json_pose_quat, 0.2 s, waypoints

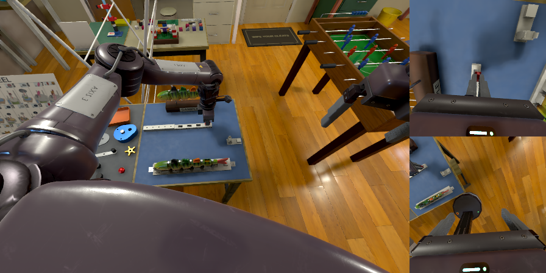R 387 -220 1228, 0 0 -100, 0 -100 0, 110. L 575 151 850, 0 0 -100, -93 -37 0, 5. Base. Head 18 59. Camera 122 20 1498, 49 16 -86, 30 -95 0
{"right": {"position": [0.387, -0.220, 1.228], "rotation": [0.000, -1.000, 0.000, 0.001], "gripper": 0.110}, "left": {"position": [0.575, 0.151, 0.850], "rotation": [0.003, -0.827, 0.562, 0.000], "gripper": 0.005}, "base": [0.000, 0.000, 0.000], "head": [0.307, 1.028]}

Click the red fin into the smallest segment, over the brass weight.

{"right": {"position": [0.387, -0.219, 1.228]}, "left": {"position": [0.534, 0.138, 0.866], "rotation": [0.002, -0.827, 0.563, 0.001], "gripper": 0.000}}
